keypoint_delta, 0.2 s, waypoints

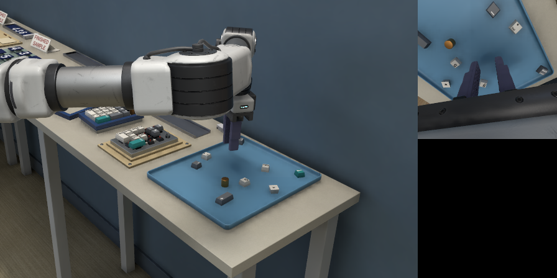R 66 519 1022, -2 100 -1, -32 0 95, 26. Base. Camera 593, 1 45 89, 100 -3 0

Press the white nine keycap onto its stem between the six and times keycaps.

R528507480459499495483498509 B500500500
